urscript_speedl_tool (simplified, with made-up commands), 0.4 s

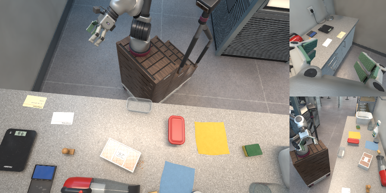R -228 626 585, -68 57 -47, -31 35 88, 112. Camera 971, 6 92 39, 100 -7 0

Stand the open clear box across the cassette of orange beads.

speedl(in_tool([-0.197, -0.128, 0.019, -0.33, 0.09, -0.01]), a=5)
rq_move(0)
